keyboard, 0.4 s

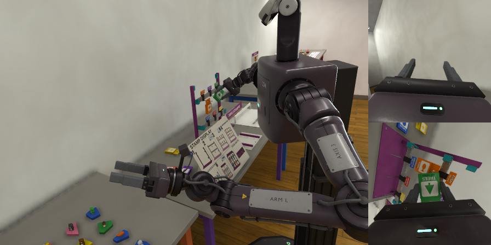R 173 470 1499, -76 55 34, -62 -77 -12, 52. L -197 318 496, -92 -38 -7, -17 23 96, 74. Base. Camera 800, -4 39 92, 99 11 0

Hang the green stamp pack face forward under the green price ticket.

R> d29 f15 w33 i14 q7 l5 x1
